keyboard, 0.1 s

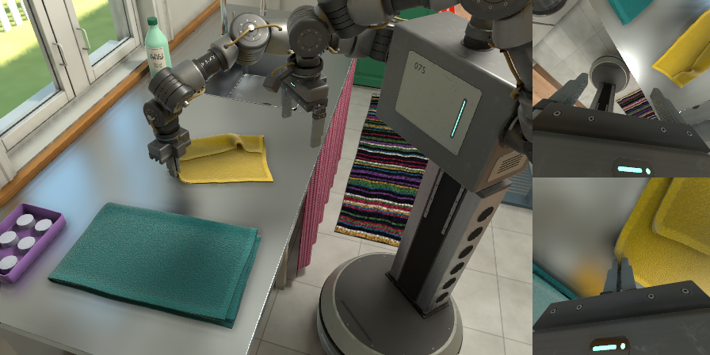R -254 788 892, 0 100 0, 59 0 81, 4. L 76 522 739, 0 100 0, -46 0 89, 110. Camera 821, 0 67 74, 100 -1 0

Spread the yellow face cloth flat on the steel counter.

R> d2 r18 w12 q3 x4
